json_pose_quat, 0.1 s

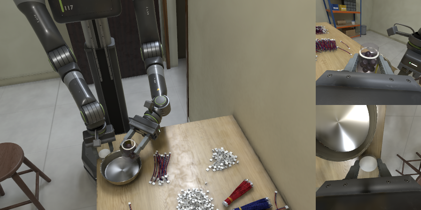R 557 -16 765, 0 0 -100, 11 -99 0, 48. L 636 90 853, 69 -69 -24, -71 -71 0, 54. Camera 1336 126 1583, -78 9 -62, 17 98 -8
{"right": {"position": [0.557, -0.016, 0.765], "rotation": [0.002, -0.999, -0.053, 0.001], "gripper": 0.048}, "left": {"position": [0.636, 0.090, 0.853], "rotation": [0.236, 0.728, -0.301, 0.570], "gripper": 0.054}}

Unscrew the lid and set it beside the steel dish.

{"right": {"gripper": 0.062}, "left": {"gripper": 0.044}}
